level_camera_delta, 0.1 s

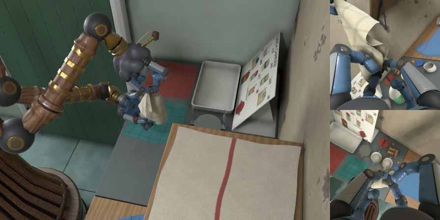R -84 873 879, 53 85 -3, -41 23 -88, 0, tips 0 -2 173, 34 0 132, 1 15 178, -34 0 132. L -110 1080 908, 76 -10 -64, -65 0 -76, 0, tips 0 6 177, 34 0 132, -1 -12 178, -34 0 132. Base. Camera 2155, -5 75 66, 100 6 0

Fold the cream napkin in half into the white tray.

R500504495501498501500t500505497i500500500m500489494r500500500 L495493510506505506501t500493495i500500500m501512493r500500501
